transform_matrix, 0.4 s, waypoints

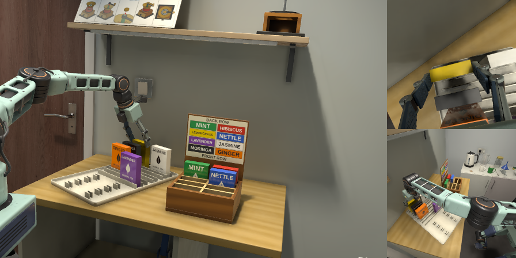R 783 -226 127, 37 -27 -89, -59 -81 0, 87. Base. Camera -654 -468 503, 98 1 -21, 3 -100 8
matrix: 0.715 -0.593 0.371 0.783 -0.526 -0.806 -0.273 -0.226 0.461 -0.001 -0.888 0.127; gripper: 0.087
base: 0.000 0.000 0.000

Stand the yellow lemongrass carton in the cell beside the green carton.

matrix: 0.715 -0.592 0.371 0.783 -0.526 -0.806 -0.273 -0.226 0.460 0.000 -0.888 0.133; gripper: 0.083
